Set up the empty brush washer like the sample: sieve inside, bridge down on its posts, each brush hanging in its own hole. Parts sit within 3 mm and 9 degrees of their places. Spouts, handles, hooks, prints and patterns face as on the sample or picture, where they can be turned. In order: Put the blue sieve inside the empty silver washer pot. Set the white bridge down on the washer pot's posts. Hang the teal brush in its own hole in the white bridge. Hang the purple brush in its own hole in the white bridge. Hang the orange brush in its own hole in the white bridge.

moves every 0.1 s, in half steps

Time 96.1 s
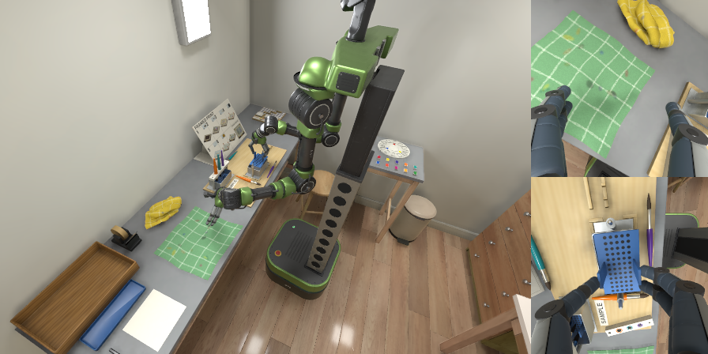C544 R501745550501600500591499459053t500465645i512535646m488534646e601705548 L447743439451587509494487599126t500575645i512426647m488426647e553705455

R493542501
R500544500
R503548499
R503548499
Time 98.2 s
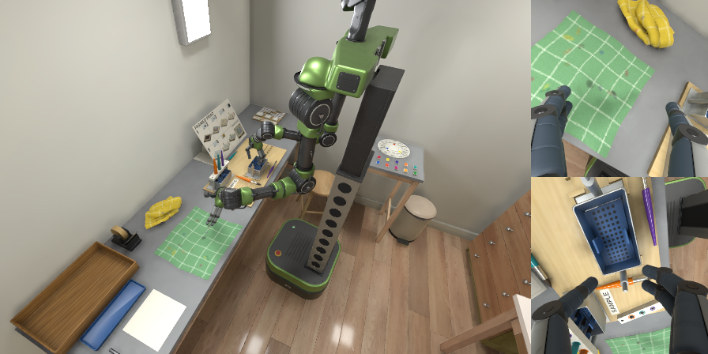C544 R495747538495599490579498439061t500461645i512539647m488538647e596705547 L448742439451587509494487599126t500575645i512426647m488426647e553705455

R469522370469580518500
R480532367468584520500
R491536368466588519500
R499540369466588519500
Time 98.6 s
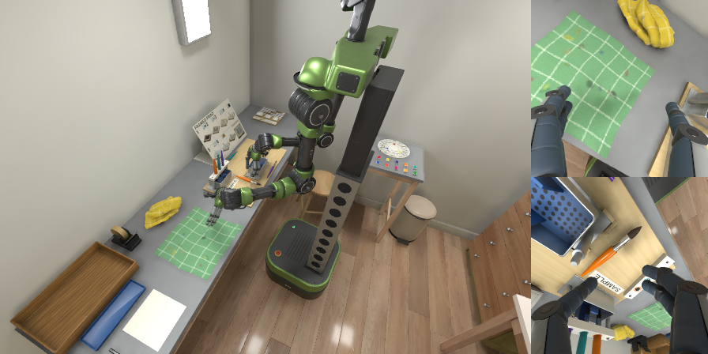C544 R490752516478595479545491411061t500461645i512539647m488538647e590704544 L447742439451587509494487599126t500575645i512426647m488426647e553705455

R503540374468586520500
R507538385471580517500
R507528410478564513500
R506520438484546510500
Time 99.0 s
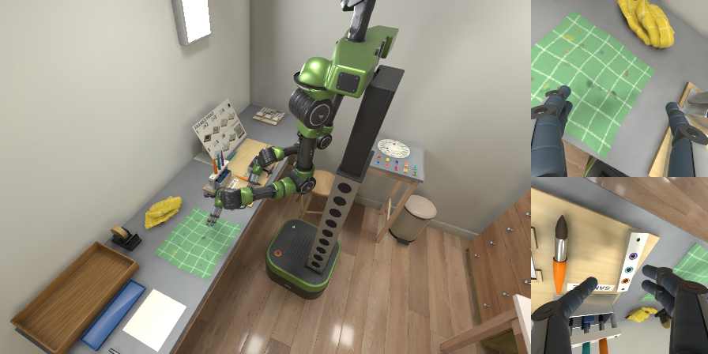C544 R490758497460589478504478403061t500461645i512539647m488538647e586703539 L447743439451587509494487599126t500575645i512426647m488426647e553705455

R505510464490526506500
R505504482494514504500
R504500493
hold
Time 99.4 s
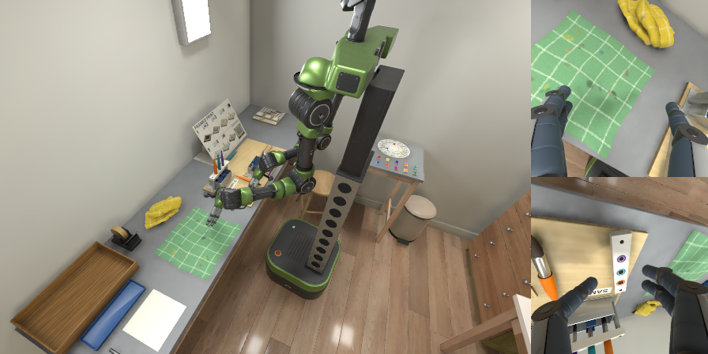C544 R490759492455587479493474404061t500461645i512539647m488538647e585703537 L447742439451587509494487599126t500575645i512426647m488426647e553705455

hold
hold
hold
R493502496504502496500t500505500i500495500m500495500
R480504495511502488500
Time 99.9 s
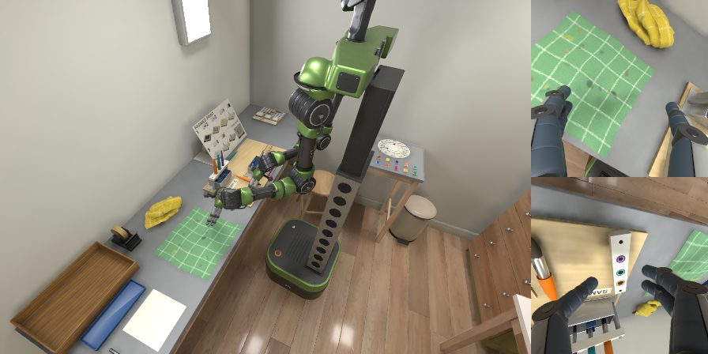C544 R490760492456587480492474404058t500462645i512538647m488537647e585703536 L448742439451587509494487599126t500575645i512426647m488426647e553705455

R459510488522506479500i500495500m500495500
R445516484530508471500t500504500i500495500m500495500
R440528481533508470500t500502500i500498500m500498500
R444538483530508471500t500502500i500498500m500498500
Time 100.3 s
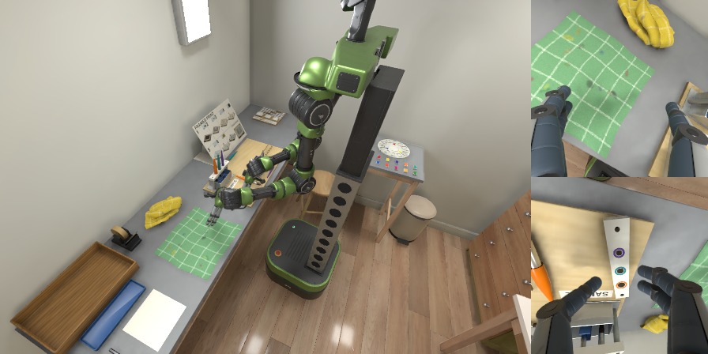C544 R481764490469595496486491401049t500466645i512533647m488532647e569696526 L447743439451587509494487599126t500575645i512426647m488426647e553705455

R462542490522506478500t500504500i500497500m500497500
R481542497t500501500i500498500m500499500
R499538502t500504499i500497499m500497499
R504532502t500499500i500499500m500501500
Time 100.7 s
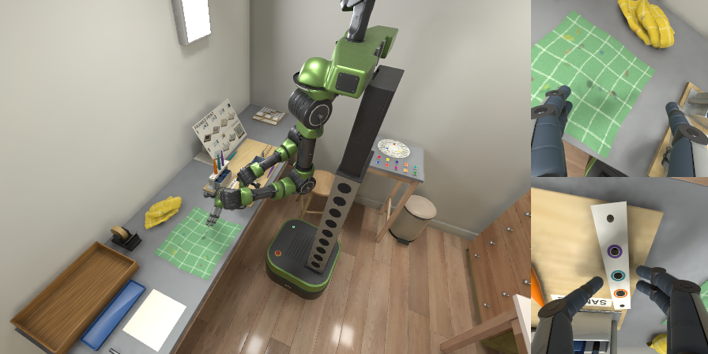C544 R478770489476597504483500401044t500469645i512531646m488530646e555687516 L447743439451587509494487599126t500575645i512426647m488426647e553705455

R504520502m500501500
Rm500501500
hold
Ri500501500
hold
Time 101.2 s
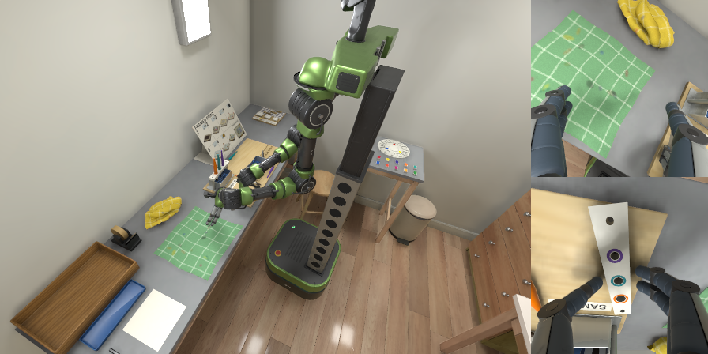C544 R478772489476597504484500401046t500468645i512530646m488531646e554685515 L448743439451587509494486599126t500575645i512426647m488426647e553705455

hold
Rt500505500i500496500m500496500
hold
Rm500496500
Rt500505500i500496500m500496500
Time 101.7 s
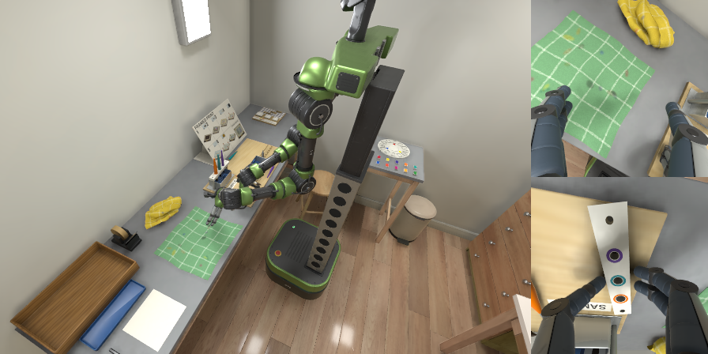C544 R478772489476597504484500401038t500472645i512528646m488527646e554685515 L447743439451587509494486599126t500575645i512426647m488426647e553705455

Rt500505500i500496500m500496500
Rm500496500
Rt500505500i500496500m500496500
Rt500505500m500496500
Rt500499500i500496500m500501500
Rt500499500
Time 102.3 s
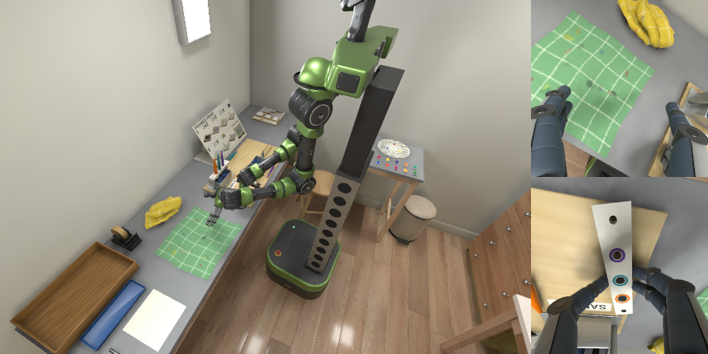C544 R478772489476597504483500401030t500477646i512524646m488524647e554686515 L448742439451587509494487599126t500575645i512426647m488426647e553705455

Rt500505498i500498500m500496499
Rt500520493i500489497m500486496
Rt500531485i500478492m500476491
Rt500533483i500473490m500472489
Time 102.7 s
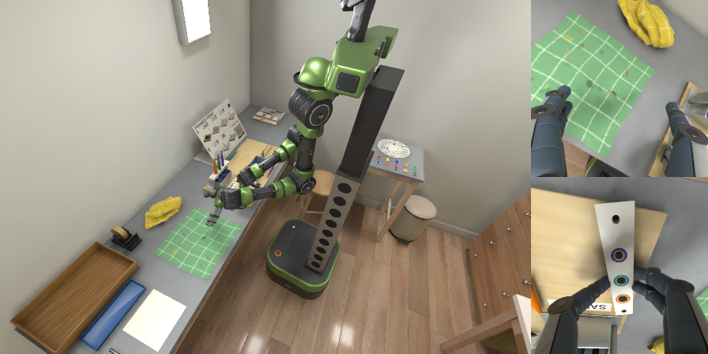C544 R478772489476597504483500401026t500481644i512524646m488524646e554686515 L447743439451587509494486599126t500575645i512426647m488426647e553705455

R504494502t500530484i500473489
R504478502
R504454504500496500500
R505426512500490500500
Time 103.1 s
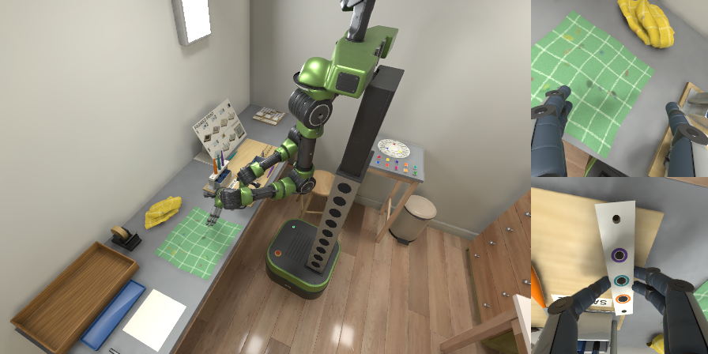C544 R478768489476597503485500401025t500481644i512524646m488524646e555687516 L447743439451587509494486599126t500575645i512426647m488426647e553705455

R515408532501480498500
R528400556499466497500
R540404581497452496500
R551410599496442498500
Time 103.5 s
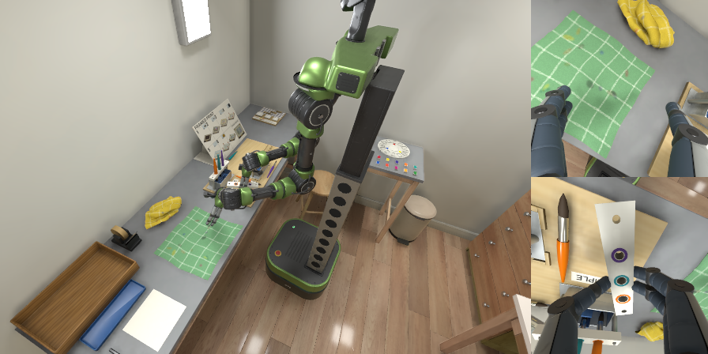C544 R481753498478597498504499400025t500481644i512524646m488524646e566695526 L447743439451587509495486599126t500575645i512426647m488426647e553705455

R557418609496434498500
R560424613496430498500
R562432616498430499500
R562436616498428499500
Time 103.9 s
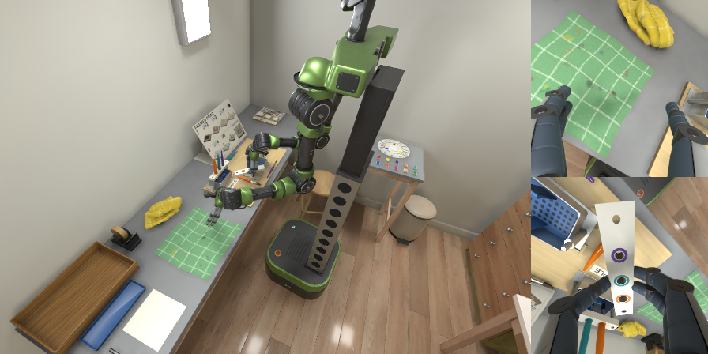C544 R490742515482598487541496409025t500481644i512524646m488524646e583703540 L448742439451587509495486599126t500575645i512426647m488426647e553705455

R564442617499428502500
R565446620501428503500
R567454621500428504500
R569464622502426505500
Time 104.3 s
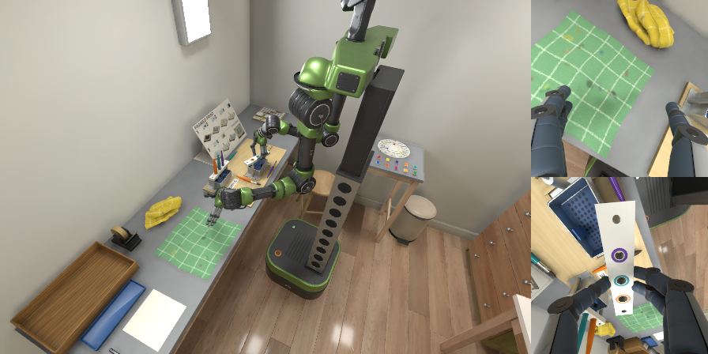C544 R501734534488597480573495432025t500481644i512524646m488524646e599705548 L448742439451587509495486599126t500575645i512426647m488426647e553705455

R566486614503430508500
R557518596504442509500
R543540571503458508500
R527544540502476505500t500529486i500473489m500471488
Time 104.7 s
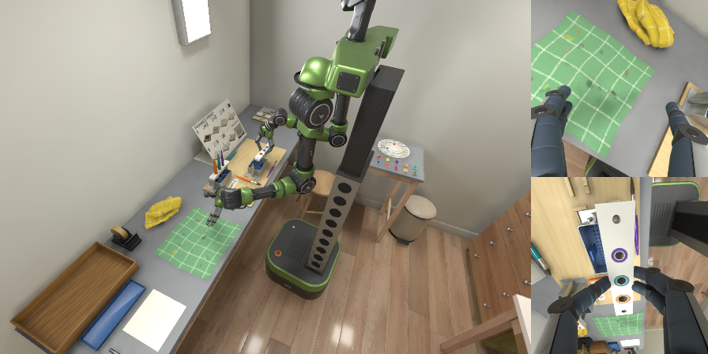C544 R509736549490597477591499457025t500481644i512524646m488524646e612704547 L448742440451587509494487599126t500575645i512426647m488426647e553705455

R513536518501488503500
R506522505
R504514502
hold
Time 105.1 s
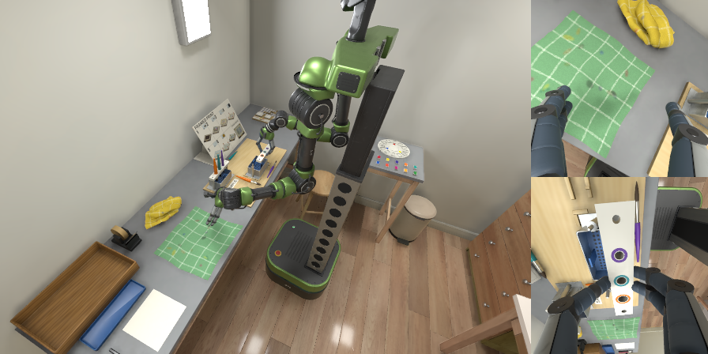C544 R510740551490597477592500461025t500481644i512524646m488524646e615704546 L448742439451587509494487599126t500575645i512426647m488426647e553705455

hold
hold
R503500499
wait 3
R496500500
R488502501501500498500
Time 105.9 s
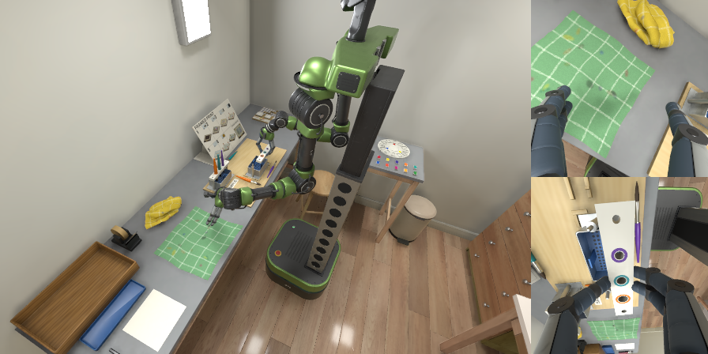C544 R510741551491597477592500460025t500481644i512524646m488524646e615704546 L448742439451587509494487599126t500575645i512426647m488426647e553705455

R477504502499498497500
R468508502498498495500
R461510503
R459512502497498496500
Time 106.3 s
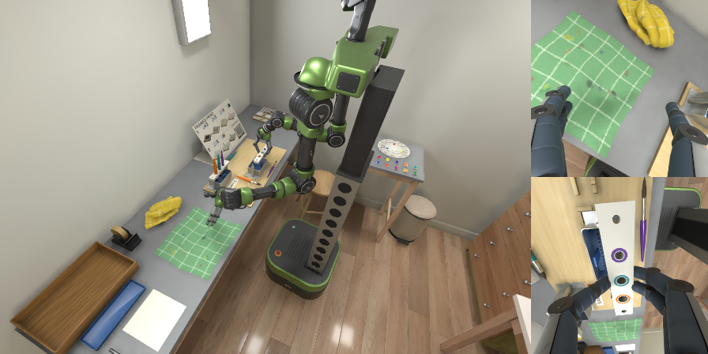C544 R505742551493597477592498461025t500481644i512524646m488524646e609705547 L448742439451587509494487599126t500575645i512426647m488426647e553705455

R466514501497498496500
R475518501497498496500
R487522500
R493524501
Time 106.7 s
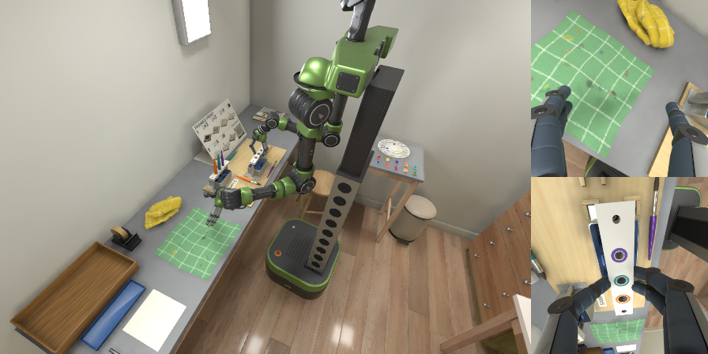C544 R500745551495597475593495462025t500481644i512524646m488524646e604705548 L447742439451587509494487599126t500575645i512426647m488426647e553705455

R500528500t500528487
R502528501
R503528499
R502522501
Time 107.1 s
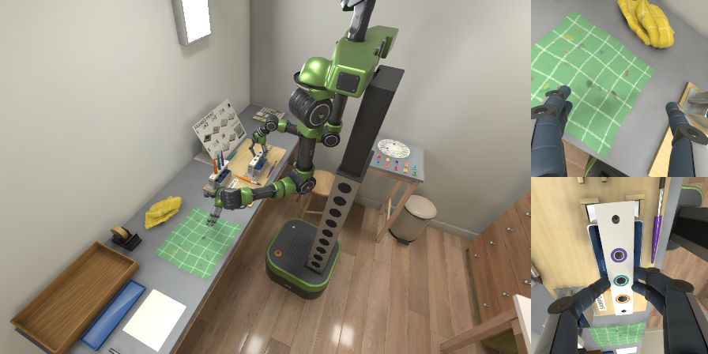C544 R500750551495597475593495462025t500481644i512523646m488523646e604705548 L448742439451587509494487599126t500575645i512426647m488426647e553705455

R503516499
hold
hold
hold
Rt500522491i500479492m500478492
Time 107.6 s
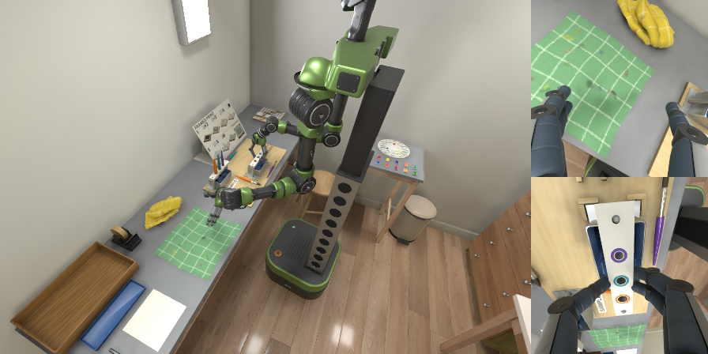C544 R500751551495597475592495462026t500480644i512524646m488523646e604705548 L448742439451587509494487599126t500575645i512426647m488426647e553705455

Rt500508498i500493498m500492498
Rt500499500i500501500m500501500
Rt500498500i500502500m500502500
Rt500497500i500503500m500503500
Rt500497500i500503500m500503500
hold
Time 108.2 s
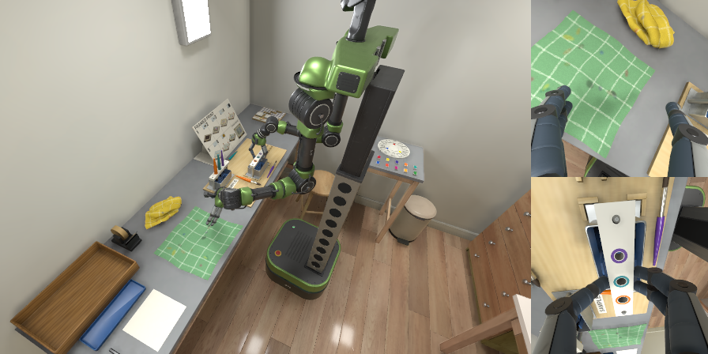C544 R500752551495597475592495462033t500477645i512527646m488527646e604705548 L447743439451587509494487599126t500575645i512426647m488426647e553705455

Rt500497500i500499500m500501500
R502496501t500496500i500499500
R502482501
R499464502
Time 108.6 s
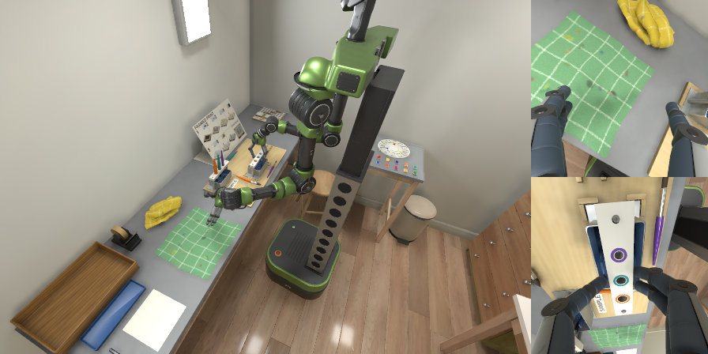C544 R500751551495597475593495462037t500473645i512527646m488528646e604705548 L448742439451587509494487599126t500575645i512426647m488426647e553705455

R493440505503502504500t500498500i500501500
R484426514505504507500t500499501
R458444535513508518500
R434476556522510527500
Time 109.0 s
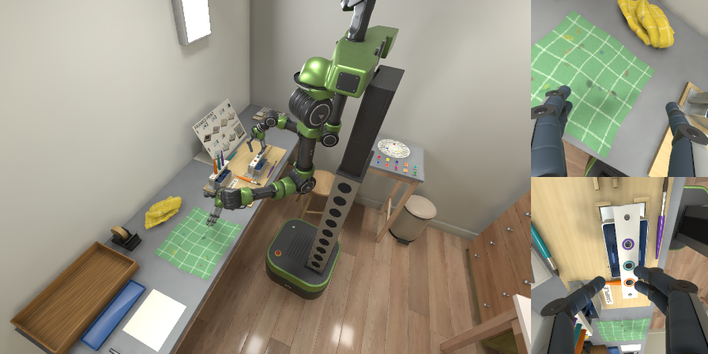C544 R495741554489597480592502460039t500472645i512528646m488528646e602705548 L448742439451587509494487599126t500575645i512426647m488426647e553705455

R418514570528512534500
R412542577530512538500
R412558577529512539500
R412564577528510539500
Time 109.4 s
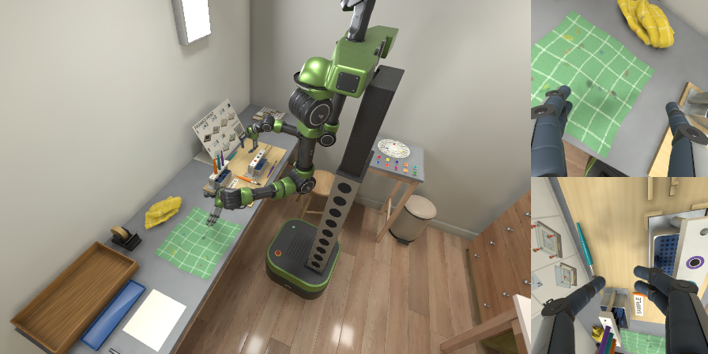C544 R480747567469595496586526456039t500472646i512528646m488528646e598705548 L447742439451587509494487599126t500575645i512426647m488426647e553705455

R418566573526508538500
R426562566521504533500
R443550552516502526500
R461534537512500517500
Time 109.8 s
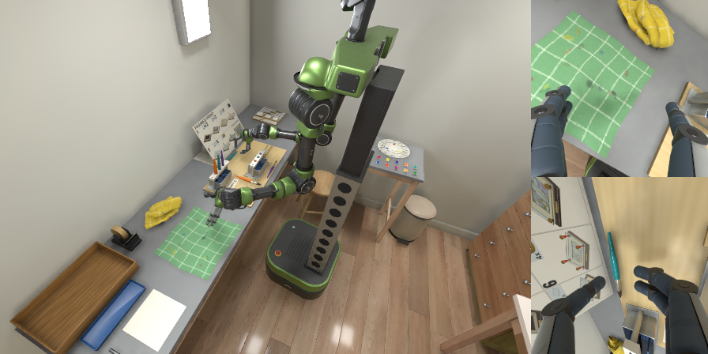C544 R468757577454589507579544457039t500472646i512528646m488528646e593705550 L447742439451587509494487599126t500575645i512426647m488426647e553705455

R478520521508500511500
R490510511
hold
hold
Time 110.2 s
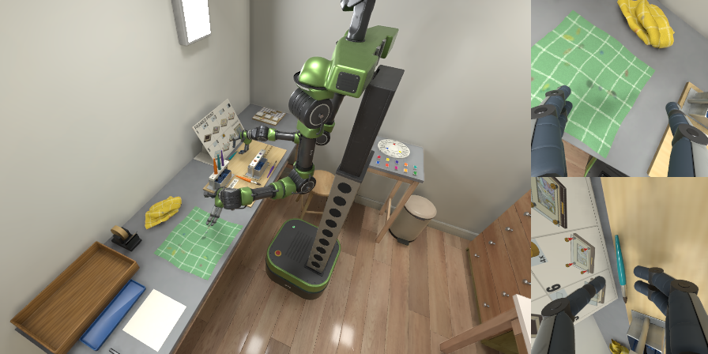C544 R466758579451587510577548459039t500472646i512528646m488528646e591704550 L448742439451587509494487599126t500575645i512426647m488426647e553705455

hold
hold
R492502498497500492500t500503499i500499500m500498500
R481506497496502480500t500512496i500492498m500491498
R465512494492502462500t500503499i500498500m500498500
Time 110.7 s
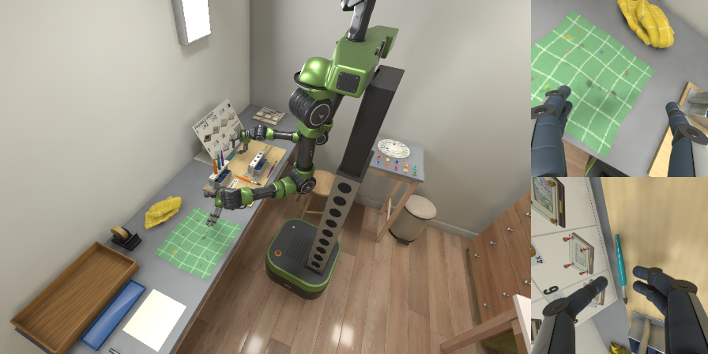C544 R464759579457590509580543457030t500478644i512524645m488524646e588704551 L448742439451587509494487599126t500575645i512426647m488426647e553705455

R454520490489500445500t500512497i500491498m500491498
R445528486485498436500t500495502i500501501m500502501
R445536486484496434500i500501501
R460542486486496448500
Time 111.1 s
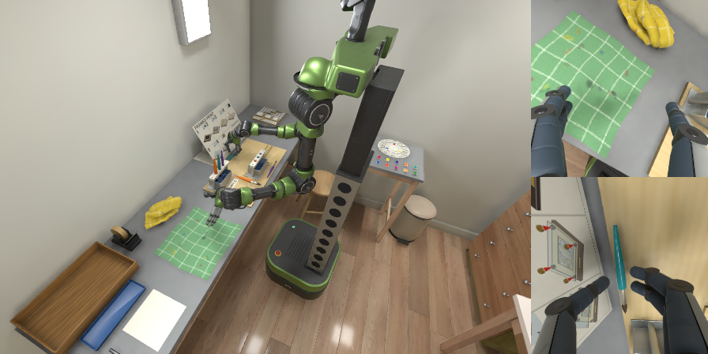C544 R456765577488599502589511456030t500476645i512523646m488523646e566698554 L447743439451587509494487599126t500575645i512426647m488426647e553705455

R478546491490496466500t500497501
R494546495
R500538500
R502524501
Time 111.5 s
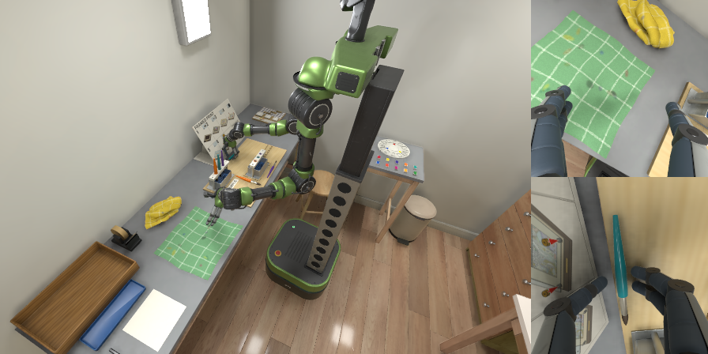C544 R454772576499600499590500457033t500474645i512524646m488524646e553691556 L448742439451587509494487599126t500575645i512426647m488426647e553705455

hold
hold
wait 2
Rt500504500i500497500m500496500
Rt500505500i500496500m500495500
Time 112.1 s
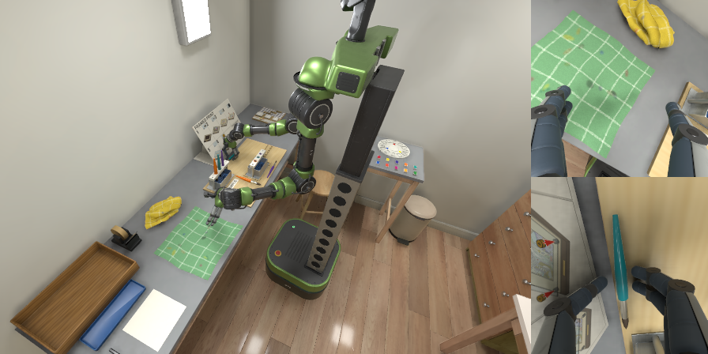C544 R454773576499600499590500457033t500475645i512525646m488525646e552691556 L448742439451587509494487599126t500575645i512426647m488426647e553705455

Rt500505500
Rt500505500i500496500m500495500
Rt500505500i500496500m500495500
Rt500505500i500496500
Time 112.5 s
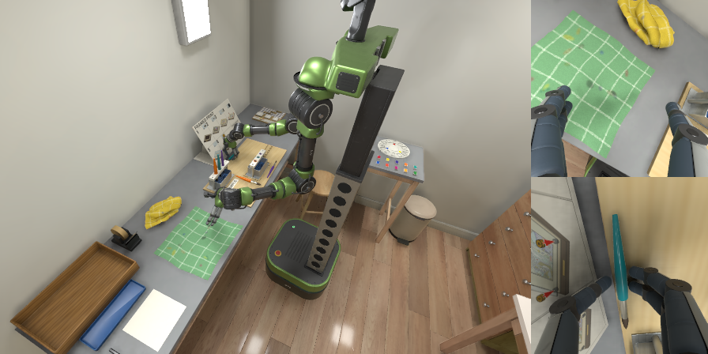C544 R454773576500600499590500457022t500481645i512521646m488519646e552691556 L448742439451587509494487599126t500575645i512426647m488426647e553705455

Rt500505500i500496500m500495500
Rt500505500i500496500m500495500
Rt500505500i500496500m500495500
Rt500500499i500496500m500500499
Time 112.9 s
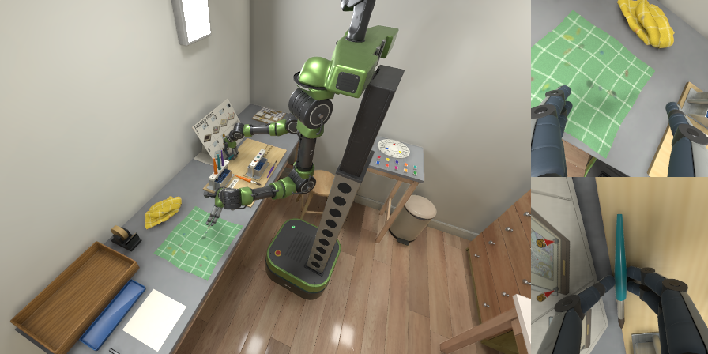C544 R454773576499600498590500457014t500486646i512518646m488516647e552691556 L448742439451587509494487599126t500575645i512426647m488426647e553705455

Rt500503499i500499500m500497499
Rt500508496i500495498m500494497
Rt500513495i500492497m500490497
Rt500513495i500491497m500490497
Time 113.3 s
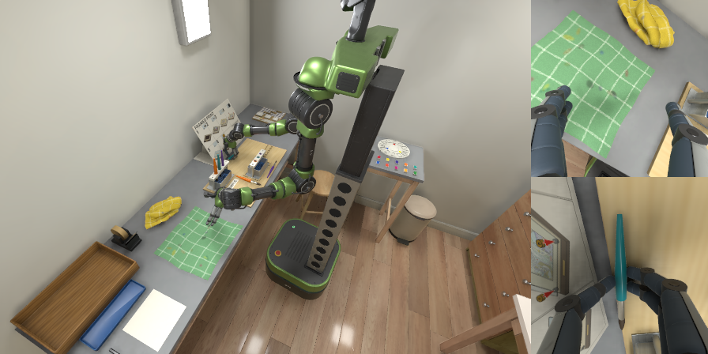C544 R454773576499600499590500457012t500487645i512517646m488516646e552691556 L448743439451587509494487599126t500575645i512426647m488426647e553705455

R502498501
R502482501t500511495i500491497m500489496
R504462500498502499500
R508434497487512498500
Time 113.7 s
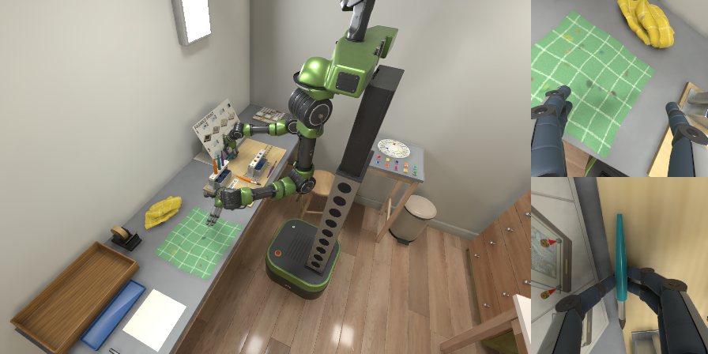C544 R454771576499600498590500457012t500488645i512517646m488516646e553691556 L447743439451587509494487599126t500575645i512426647m488426647e553705455

R515414496476524495500
R524412492460538491500
R530418488446548486500
R536428487438554485500
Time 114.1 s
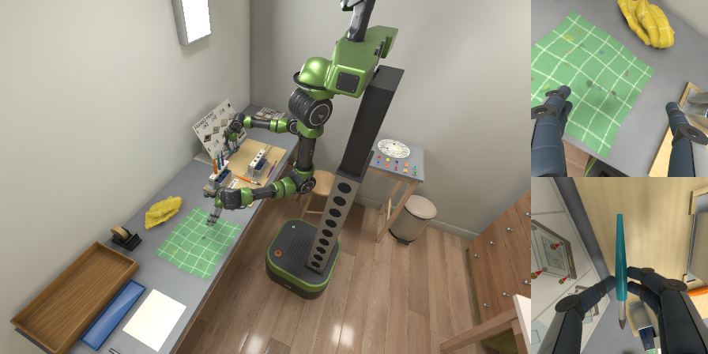C544 R457758575501598480581487443012t500488644i512517646m488516646e555692558 L448742439451587509494486599126t500575645i512426647m488426647e553705455

R537436485435556483500
R539442486434558480500
R539446484434558480500
R542450483434558480500
